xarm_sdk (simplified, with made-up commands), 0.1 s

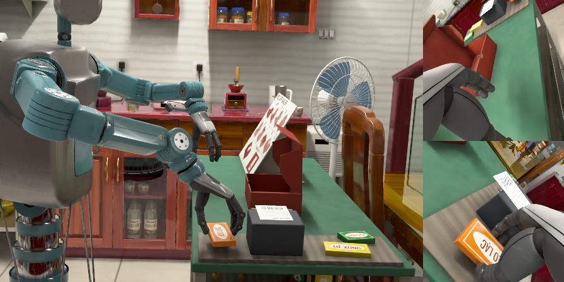R 534 -352 55, 2 -8 -100, 98 21 0, 48, tips 16 25 124, 21 88 126, 4 88 125. L 473 212 108, 0 0 -100, -63 78 0, 90, tips 15 6 124, 21 -100 125, 4 -99 125. Base. Camera 565 -1669 510, -4 98 -19, 100 4 4
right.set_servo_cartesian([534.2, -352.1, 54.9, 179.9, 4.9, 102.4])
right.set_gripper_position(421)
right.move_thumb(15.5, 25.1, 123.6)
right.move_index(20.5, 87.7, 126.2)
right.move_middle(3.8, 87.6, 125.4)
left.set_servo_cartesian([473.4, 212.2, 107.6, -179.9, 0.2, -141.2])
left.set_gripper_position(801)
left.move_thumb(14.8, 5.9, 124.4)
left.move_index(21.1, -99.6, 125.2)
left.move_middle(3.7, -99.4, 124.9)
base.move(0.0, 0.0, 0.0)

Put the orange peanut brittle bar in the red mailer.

right.set_servo_cartesian([534.4, -336.5, 95.9, 180.0, 4.9, 102.4])
right.set_gripper_position(292)
right.move_thumb(15.6, 32.2, 122.2)
right.move_index(20.5, 84.3, 126.3)
right.move_middle(3.8, 83.1, 125.1)
left.set_servo_cartesian([473.2, 212.4, 107.7, -179.9, 0.3, -141.2])
left.set_gripper_position(802)
left.move_thumb(14.9, 6.0, 124.4)
left.move_middle(3.7, -99.6, 124.9)
base.move(-0.1, -0.1, 0.0)
